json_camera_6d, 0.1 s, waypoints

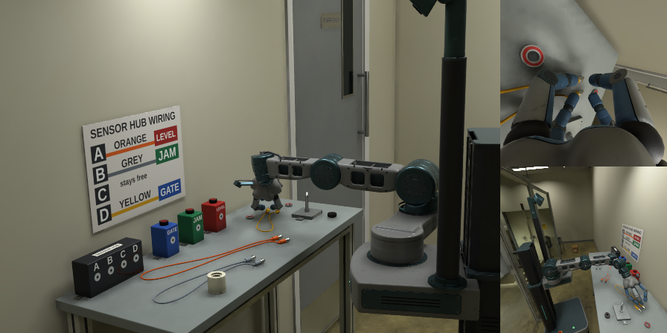R 63 127 2293, 8 52 85, 72 -62 31, 33, tips 0 -26 157, 26 0 157, 0 26 157, -26 0 157. Base. Camera 683, -4 -97 -22
{"arm": {"position": [0.063, 0.127, 2.293], "rotation": [-0.692, -0.585, 0.422, 0.717, -0.623, 0.313], "gripper": 0.033, "thumb": [0.000, -0.026, 0.157], "index": [0.026, 0.000, 0.157], "middle": [0.000, 0.026, 0.157], "ring": [-0.026, 0.000, 0.157]}, "base": [0.000, 0.000, 0.000]}

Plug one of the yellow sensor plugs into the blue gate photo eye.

{"arm": {"position": [0.063, 0.138, 2.306], "rotation": [-0.694, -0.587, 0.417, 0.716, -0.623, 0.316], "gripper": 0.034, "thumb": [0.000, -0.026, 0.158], "index": [0.027, 0.000, 0.158], "middle": [0.000, 0.026, 0.158], "ring": [-0.027, 0.000, 0.158]}, "base": [0.000, 0.000, 0.000]}
